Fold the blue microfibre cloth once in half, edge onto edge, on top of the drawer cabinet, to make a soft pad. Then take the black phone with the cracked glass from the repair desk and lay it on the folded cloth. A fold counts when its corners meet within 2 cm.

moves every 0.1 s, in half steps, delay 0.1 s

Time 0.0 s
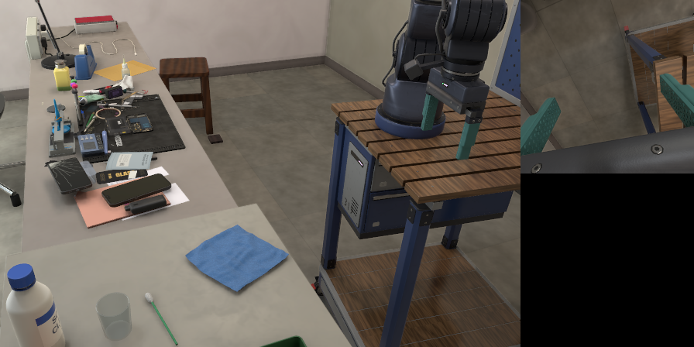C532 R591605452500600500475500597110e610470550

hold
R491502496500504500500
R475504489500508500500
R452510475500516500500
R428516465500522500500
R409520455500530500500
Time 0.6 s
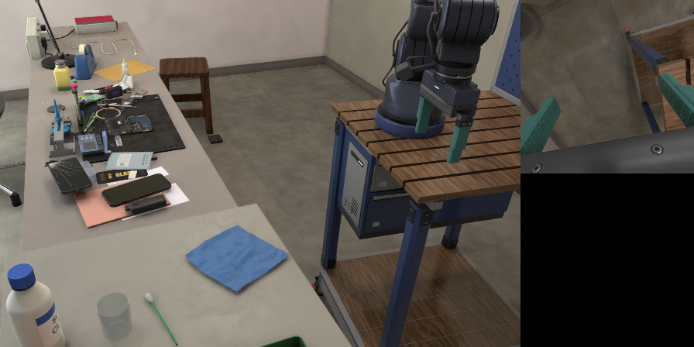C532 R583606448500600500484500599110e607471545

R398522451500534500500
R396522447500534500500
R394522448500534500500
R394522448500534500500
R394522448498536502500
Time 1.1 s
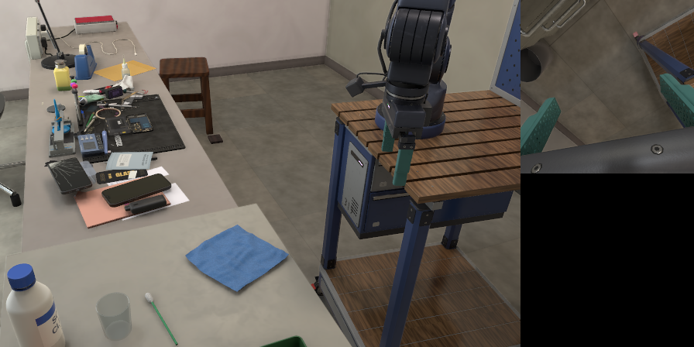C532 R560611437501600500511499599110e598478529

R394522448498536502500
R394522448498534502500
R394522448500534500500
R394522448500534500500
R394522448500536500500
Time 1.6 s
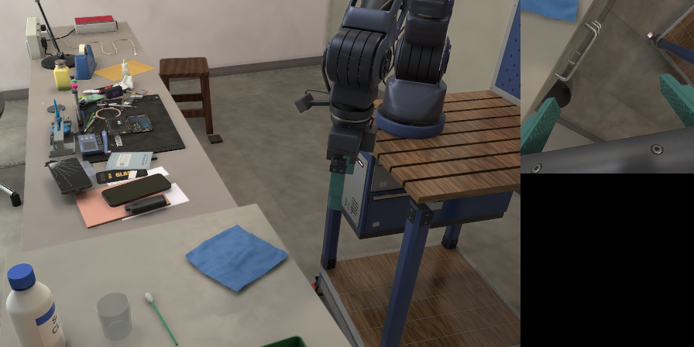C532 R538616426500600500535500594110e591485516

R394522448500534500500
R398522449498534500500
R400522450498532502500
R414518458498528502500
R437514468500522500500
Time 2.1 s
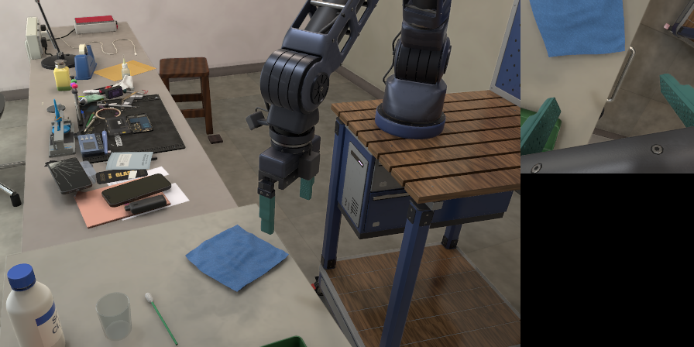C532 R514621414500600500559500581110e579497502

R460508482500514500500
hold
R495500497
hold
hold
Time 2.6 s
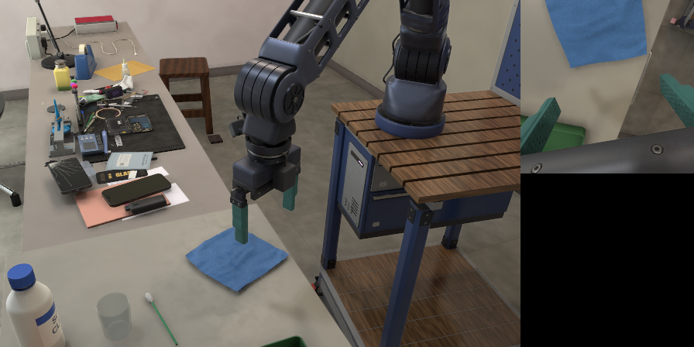C532 R507623411500600500565500576110e575503497

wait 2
R488508500500500500460
R474520501500500500460
R451540501500502500460
R435554501500502500460
R418568500500502500460
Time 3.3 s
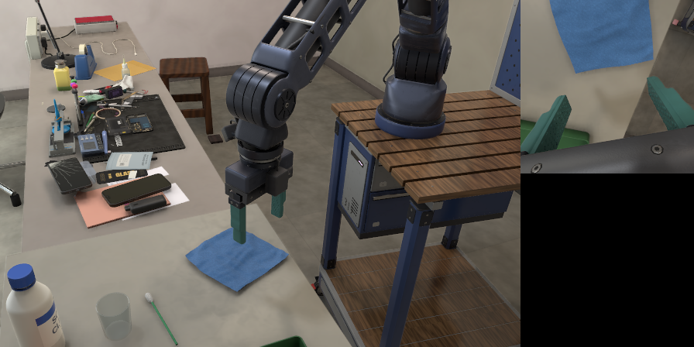C532 R503626411500600500565500576074e572505495

R414574501500502500460
R423582501500502500478
R435582501
R455572501498502500500
R474558501
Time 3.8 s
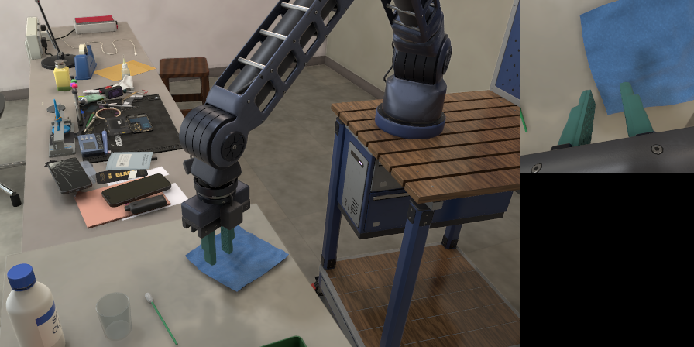C532 R484645411500600501567499575029e557521487

R490544502
R496534501
hold
R502508500
hold
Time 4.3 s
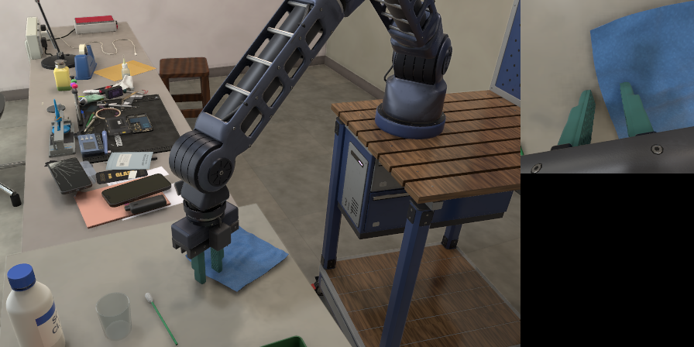C532 R482652411500600500567500574029e555524486

hold
R500508500500500502471
hold
hold
hold
hold
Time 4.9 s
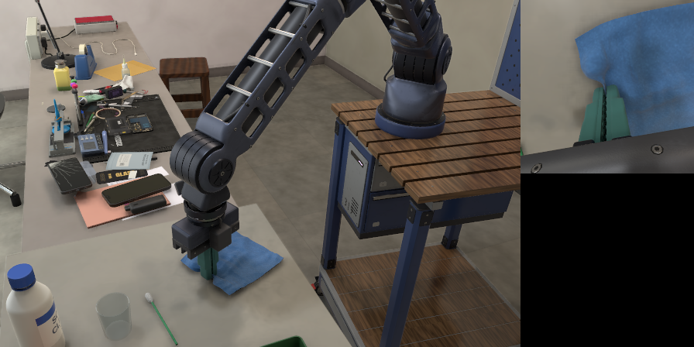C532 R482652411500600500567500574002e556525486

hold
R502500502498500500500
R507488503496500503500
R514468509489500508500
R522444516483500516500
R529436525476498523500
R535446532471498528500
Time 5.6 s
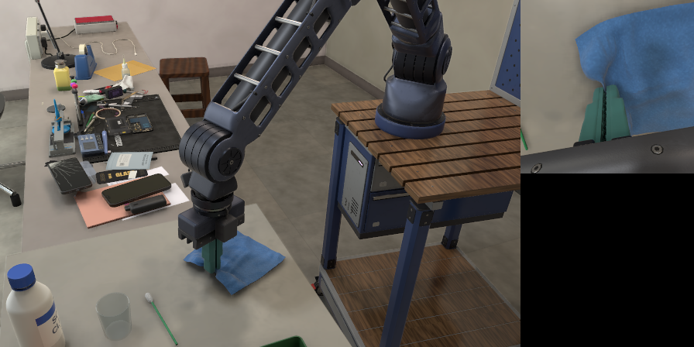C532 R484648412495600495567507574002e559518489

R536464536467500531500
R534478538465500531500
R534490538465500529500
R534496538465500529500
R532502538465500531500
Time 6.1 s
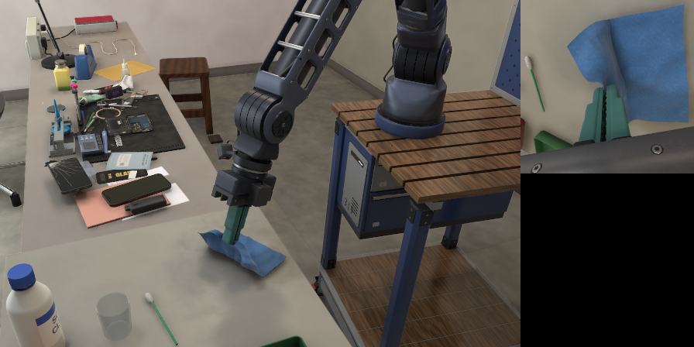C532 R492639420473591470561540568002e570499504

R534508538465500531500
R532518537467500531500
R529530533469500527500
R523536526476500521500
R516536517482500514500
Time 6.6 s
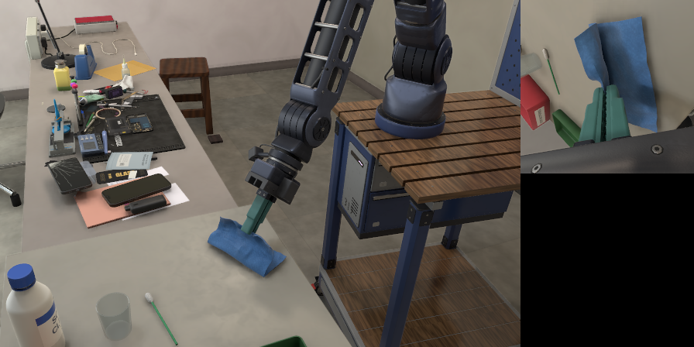C532 R500642429453572448548570554002e568494512

R510526508491500508500
R503516504
hold
hold
hold
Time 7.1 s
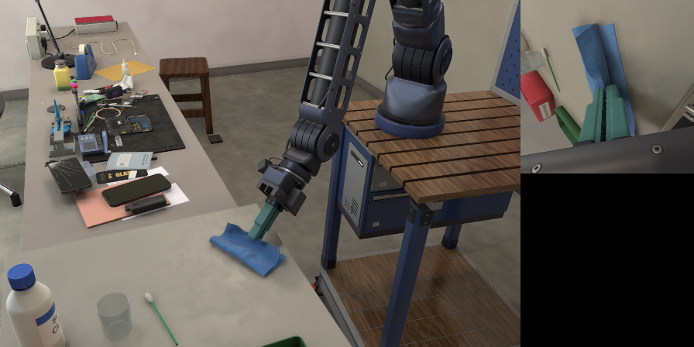C532 R502648431449564443543576548002e563498511

R500500500500500500513
hold
hold
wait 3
R500498502
R507490507
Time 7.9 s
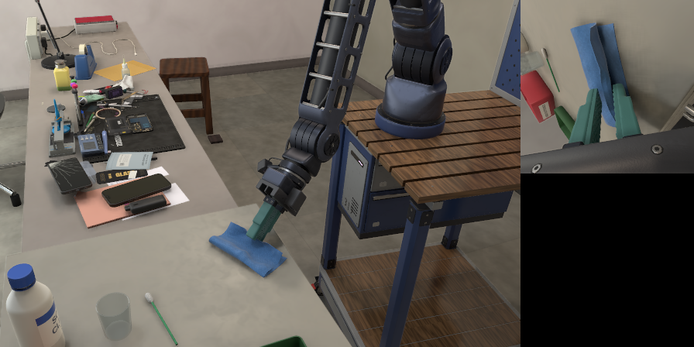C532 R502648431449564443543576548015e563498511

R513478514
R517452513502500498500
R513430506505500495500
R503410483511500492500
R488404462514500489500
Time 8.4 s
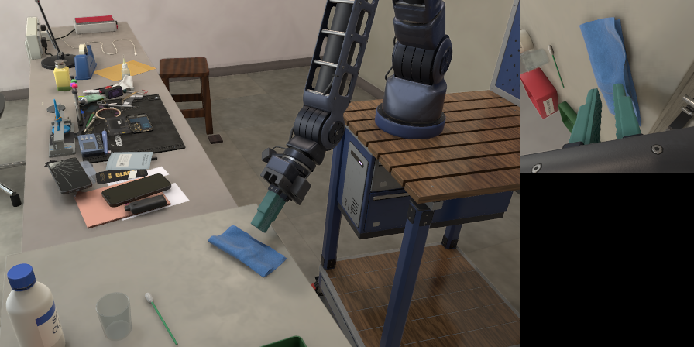C532 R504641433450566444544575549015e568492516

R477400445516500487500
R472400440515500485500
R471404438515500485500
R472410442514500487500
R478428453512500489500
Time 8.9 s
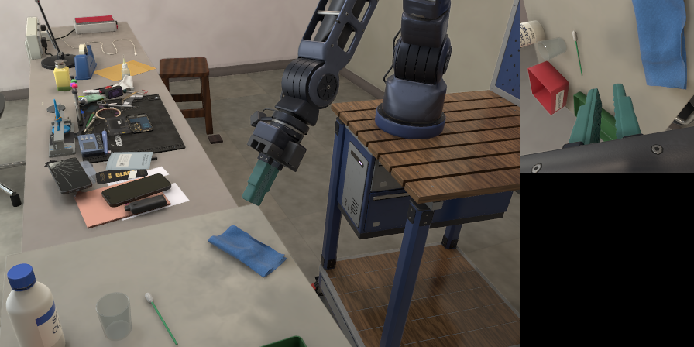C532 R500618422457577452551564557015e583486518

R484448469509500492500e523504483
R491472484e509502492
R495488493502500500500e502502498
hold
R500500500
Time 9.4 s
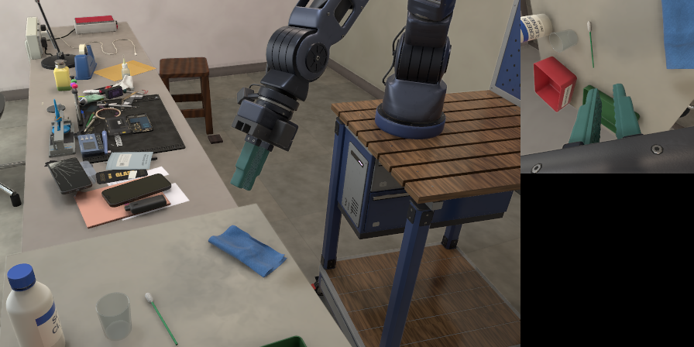C532 R496607415462582457555558561015e589486514

hold
R498500502500500500540
R486500511502502498540
R470500524503502495540
R445500543507504493540
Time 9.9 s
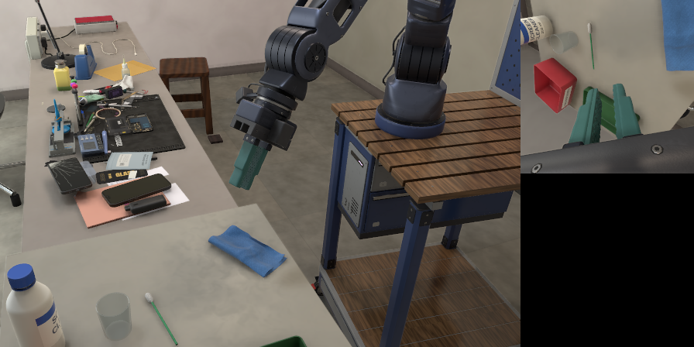C532 R495608416462582458555557561015e589486514

R428500559508506490540
R414502570510506488540
R409502575510506488540
R403502578510506488540
R405502578510508488523
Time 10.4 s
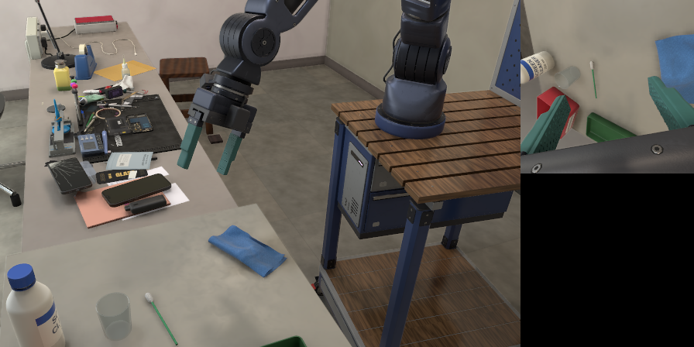C532 R477608430467588465562548562097e579487517

R403502578512508487500
R405502578512508487500
R403502578512506487500
R405504578510506488500
R405508578510506488500
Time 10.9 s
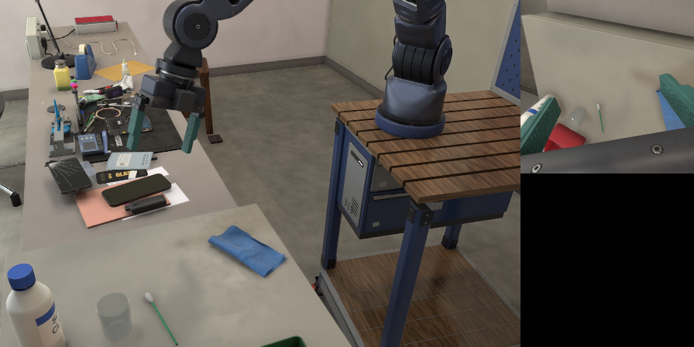C532 R453609450475594475570535562109e563493519

R405514578510506490500
R405520576510508490500
R409526575510506490500
R409532575510506488500
R411538575510506488500
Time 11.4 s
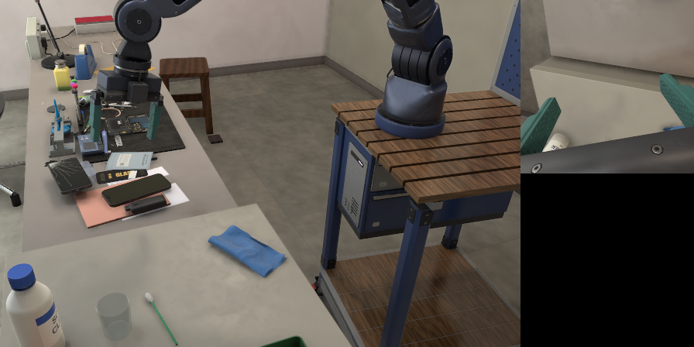C532 R434613466482597483576524561109e551500519

R410544573508506490500
R414548570509506492500
R414556570509506492500
R418560567508506490500
R419566567506506491500
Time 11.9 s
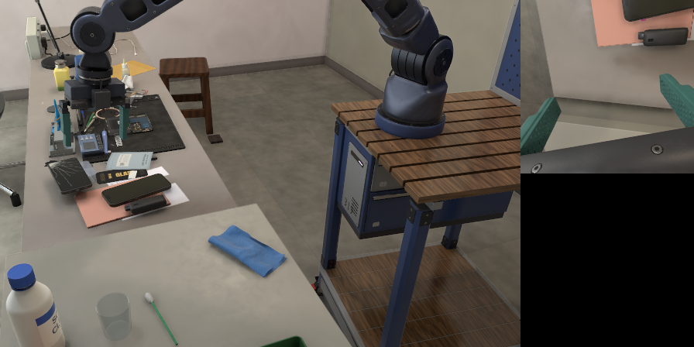C532 R412625484490599492580513558109e529517520

R421566565507504493500
R421570565507504493500
R423570564507504493500
R425568562507504493500
R430562557507504493500
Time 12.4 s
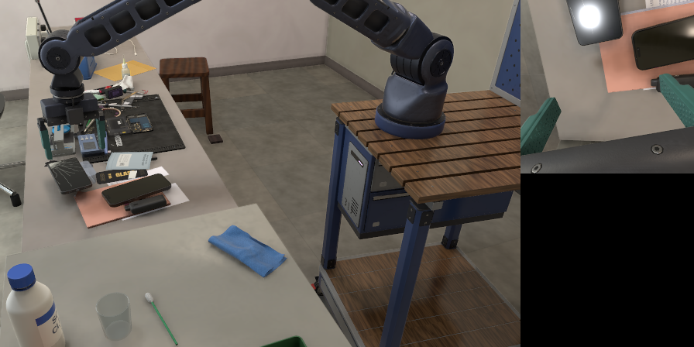C532 R394641499497600497583504556109e511537523

R442550546505504495500
R458538535504502497500
R479520518502502500500
hold
R500500500
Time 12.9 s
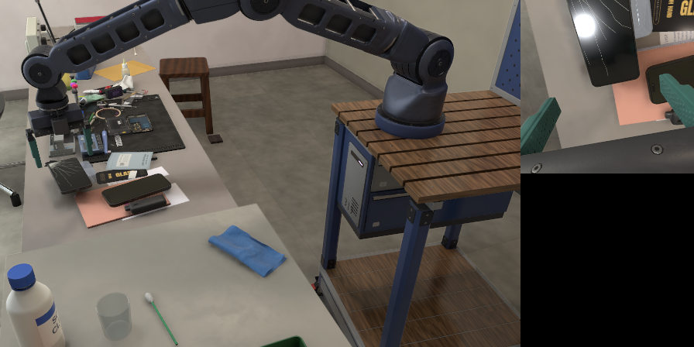C532 R385649506500600500584500554109e502549527

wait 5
R500498498
hold
hold
hold
R494510513
R487524529
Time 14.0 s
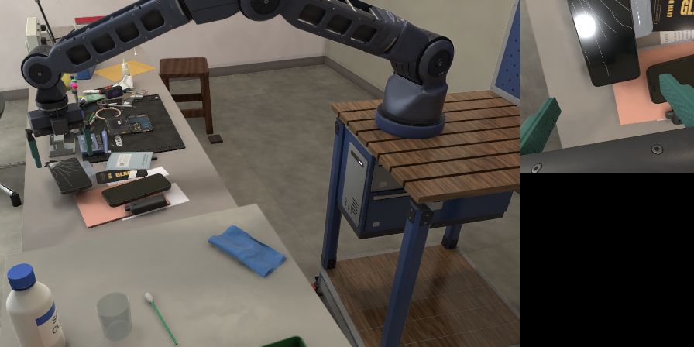C532 R385648505500600500584500554109e502550527

R478548553
R474564564
R476574562
R482570542
R491556524
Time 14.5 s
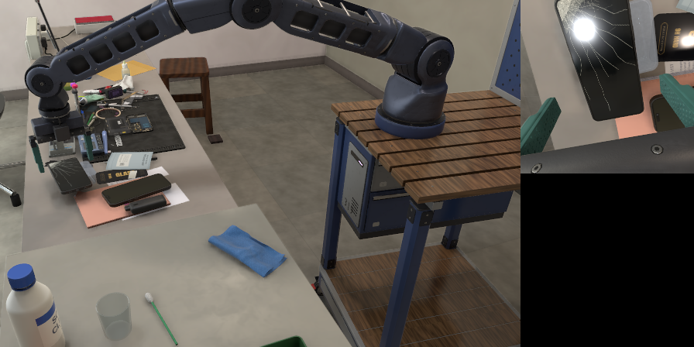C532 R381659516500600500584500554109e497556532

R496542509
R499522504
hold
hold
hold
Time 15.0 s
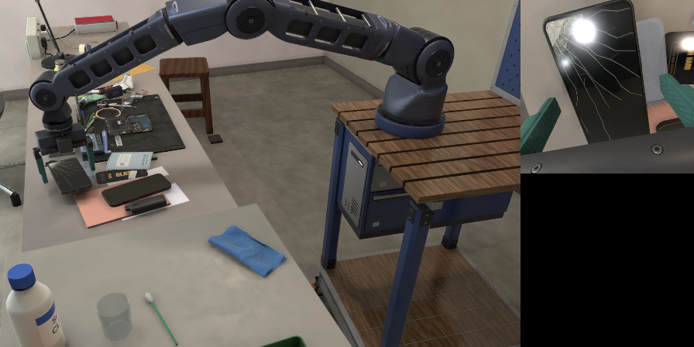C532 R380668519500600500584500554109e495562533

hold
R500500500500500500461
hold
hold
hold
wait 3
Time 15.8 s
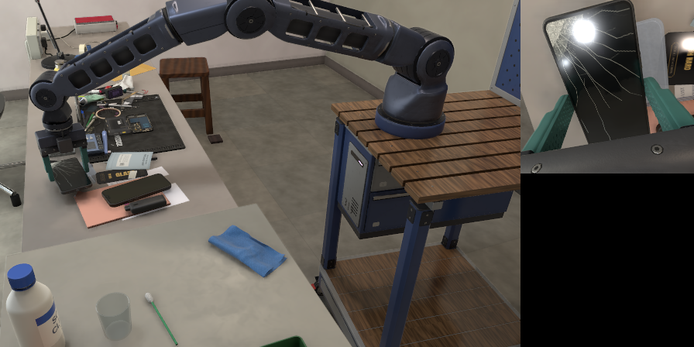C532 R380668519500600500584500554078e495562533

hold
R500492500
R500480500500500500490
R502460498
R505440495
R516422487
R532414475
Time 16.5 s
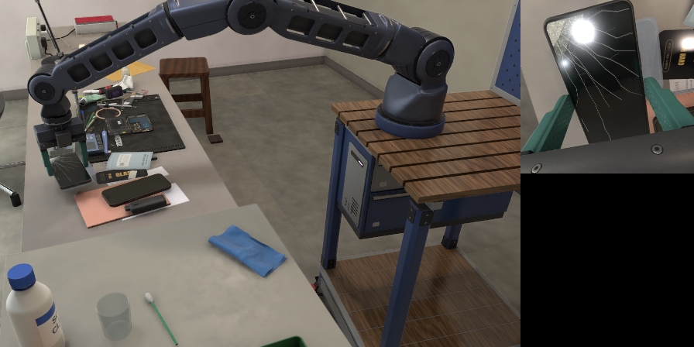C532 R380662519500600500584500554078e496558533

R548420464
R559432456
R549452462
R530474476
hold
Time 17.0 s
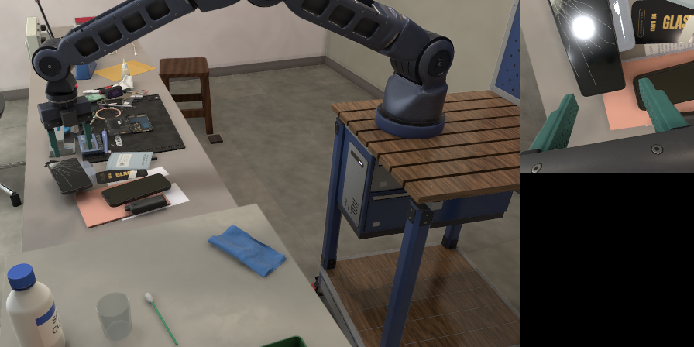C532 R390645511499600500584501554068e506542529

R502500500
R500500500500500500503
hold
R498502502500500500532
R491512508
R481526516
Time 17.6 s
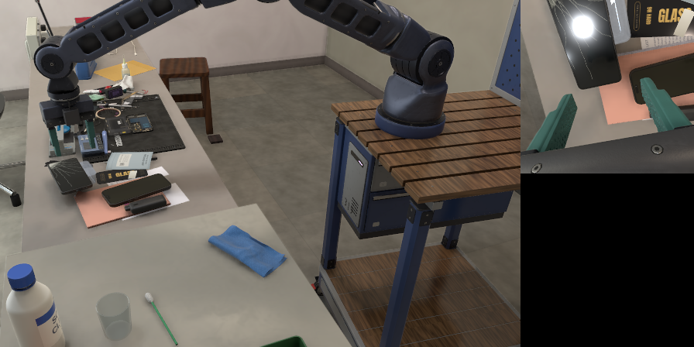C532 R391645511499600500584500554082e507540528

R466546525
R458562533
R456574535
R461578530
R473570520
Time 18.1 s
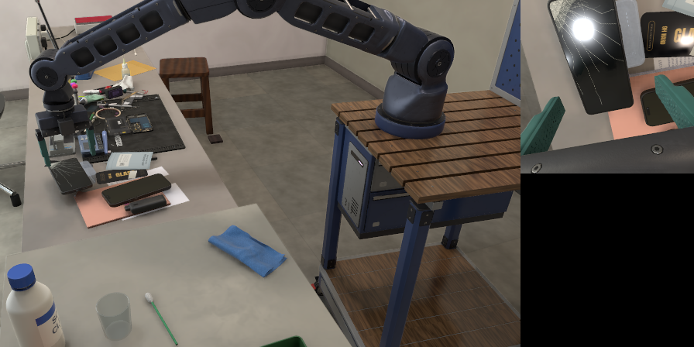C532 R384655516500600500584500554100e500551531

R484558511
R495540503
R496530503500500500500
R500518500
hold
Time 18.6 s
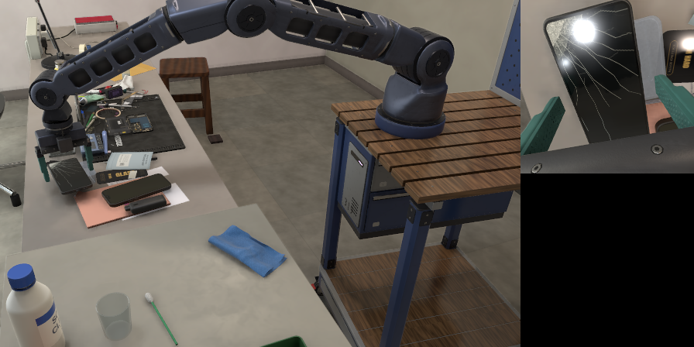C532 R380668519500600500584500554100e495561533

hold
R500500500500500500460
R500500500500500500460
R500500500500500500460
hold
R500500500498500500460
R500500500498500500460
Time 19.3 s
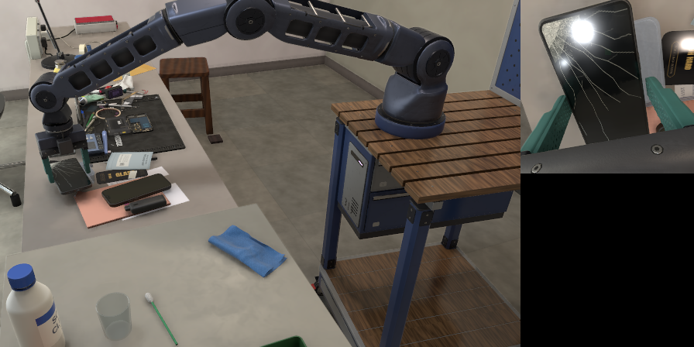C532 R380669519500600500584499554078e495562533

R500500500500500500490
R500494500500500500490
R500484500500500500490
R502464500
R504444497
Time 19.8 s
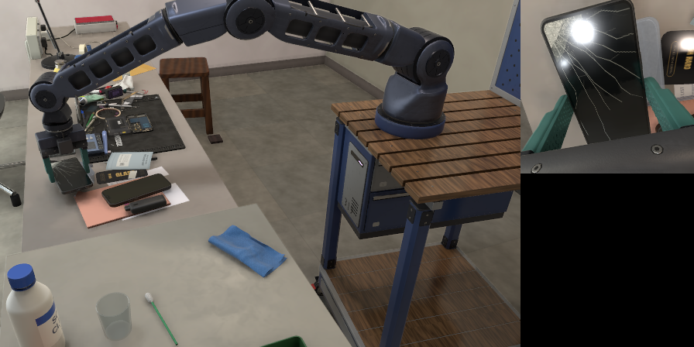C532 R380668519500600500584500554078e495562533

R514426489
R530414476
R548414462
R558424454
R557444458
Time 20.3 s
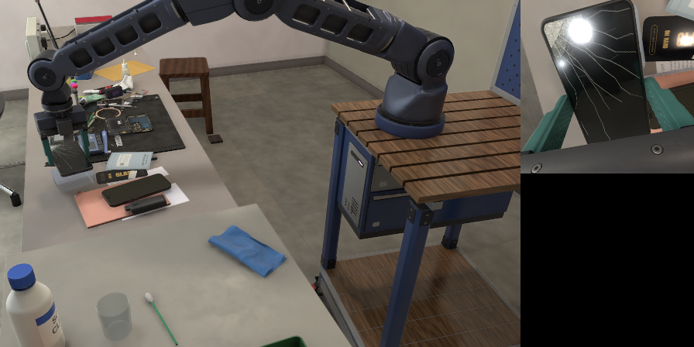C532 R386651514500600500584500554078e503545530

R546460466500500500500
R528476478
hold
R504494497
hold
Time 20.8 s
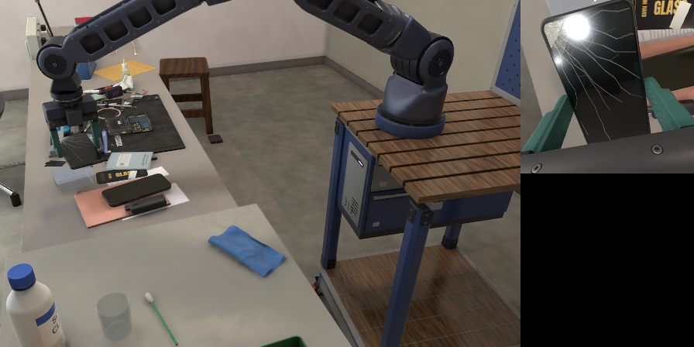C532 R394644508500600500584500554078e508538527

hold
R502498498
R512492489500498500500
R528486478500496500500
R553478461500494500500
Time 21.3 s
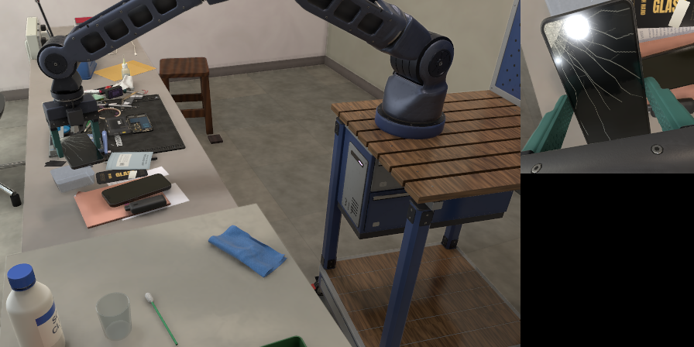C532 R395643507500600500584500555078e509537527

R573476445500494500500
R586474432500492500500
R592478429500492500500
R595482426500492500500
R597484426500492500500
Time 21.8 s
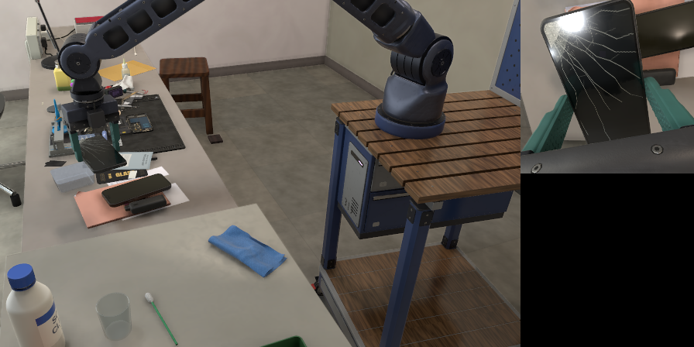C532 R412638494500600500581500559078e520526521

R597490426500492500500
R597492426500492498500
R597496426500492498500
R597496426500492500500
R597498426500494500500e562472465
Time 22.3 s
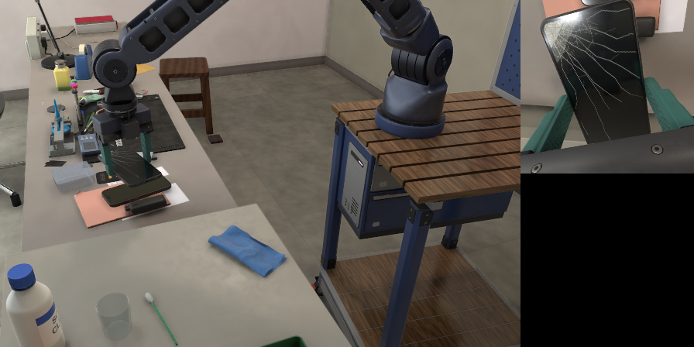C532 R435637477500600500577500564078e535515514

R597498426500494500500
R597500426500494500500
R597498426500492500500
R597498426500492498500
R597498426500492498500
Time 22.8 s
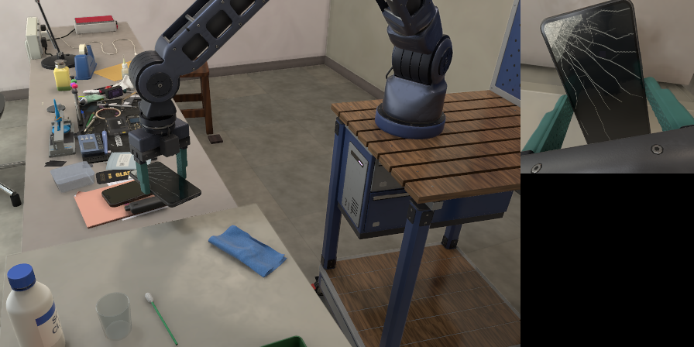C532 R457637460500600500573500568078e549509507

R597498426500492500500
R597498426500492500500
R597498426500492500500
R595498426500494500500
R597502426500494500500
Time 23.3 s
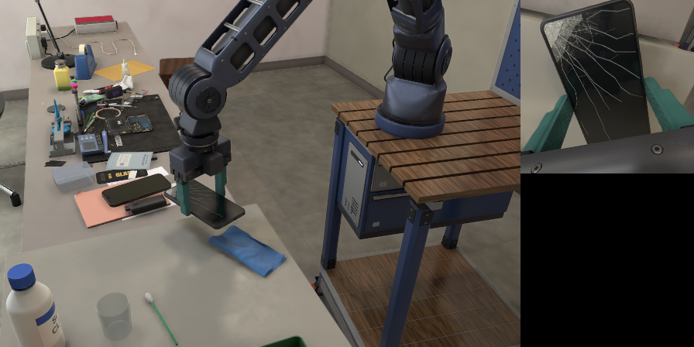C532 R481637441500600500568500573078e564504501

R594514428500494500500
R578536440500494500500
R557558456
R532562475500498498500
R516552489500498498500
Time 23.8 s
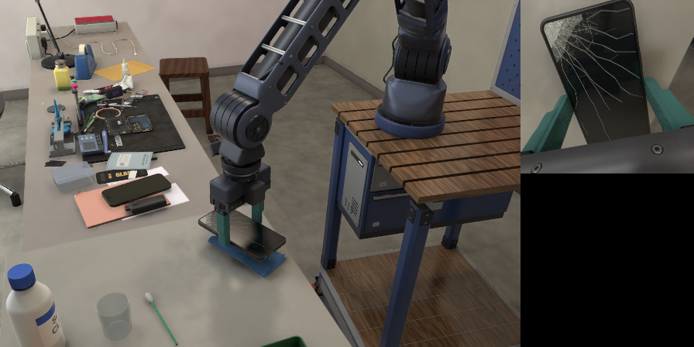C532 R497644429500600500566500575078e570506495

R504536497
R500526500
R500516502
hold
hold
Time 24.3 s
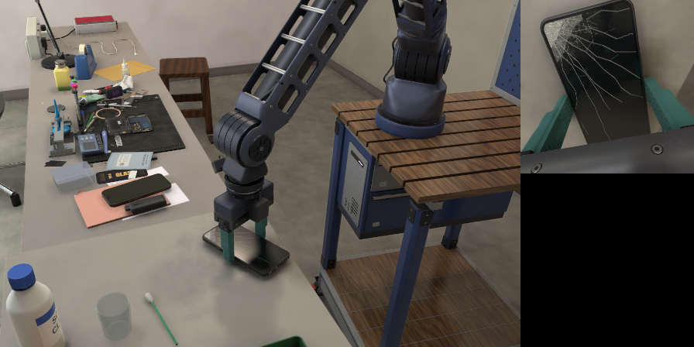C532 R498651429501600500565499576078e568510492

hold
hold
hold
R500498500500500500523
hold
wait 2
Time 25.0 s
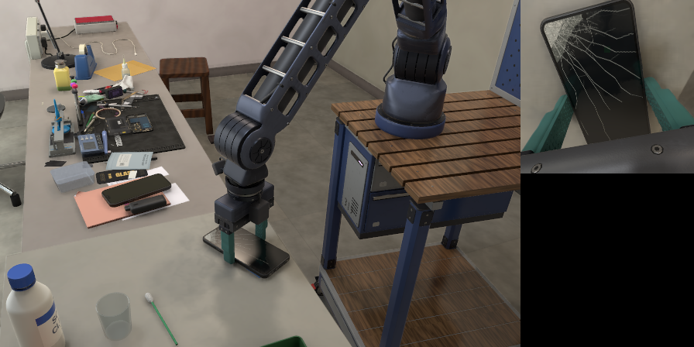C532 R498652429500600500565500576092e568510492

R500500500
hold
R500498500
R500488500
R502472498
R505450495
R512432489
